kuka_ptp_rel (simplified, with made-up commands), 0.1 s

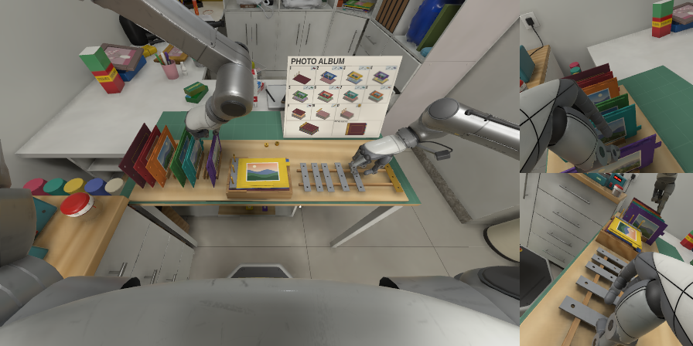R joints 32 83 -39 112 126 -66 -64, 470 -350 47, -12 13 -98, 2 99 13, 11, tips 16 31 122, 18 70 124, 7 47 80, -11 43 71. L joints 120 39 -118 110 -90 85 2, 551 158 163, 38 0 -93, 0 -100 -1, 5, tips 16 -35 134, 17 -66 135, 7 -47 80, -11 -44 71. Torso joints 621. Base. Head 0 55. Camera 127 -2 541, 57 0 -82, 0 -100 0

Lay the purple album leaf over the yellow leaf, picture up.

R: PTP_REL {A1 -0.33, A2 -0.42, A3 -0.23, A4 -0.17, A5 -0.50, A6 0.27, A7 -0.23}
R: GRIP(11.5)
L: PTP_REL {A1 -0.54, A2 -0.67, A3 -0.11, A4 -0.20, A5 -0.30, A6 -0.01, A7 0.57}
L: GRIP(5.2)
